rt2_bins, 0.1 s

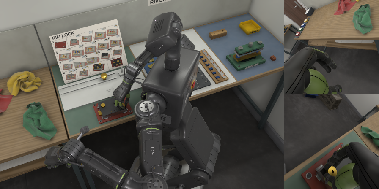R 288 -28 873, -2 0 -100, 38 92 -1, 12, tips 16 33 123, 24 55 125, 7 66 126, -10 41 57, -22 42 51. L 298 485 1101, 0 -1 -100, -100 0 0, 36, tips 15 -21 125, 24 -72 126, 6 -72 126, -10 -40 66, -22 -39 60. Base. Camera -233 861 2169, 27 -59 -76, -92 -39 -2

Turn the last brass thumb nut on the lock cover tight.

0 128 129 127 128 126 85 255 128 128 128 128 128 128 128 128 128 128 129 128 128 128 128 128 128 128 128 128 128 158 128 128 128 128 128 128 128 128 128 128 128 128 128 128 128 128 128 128
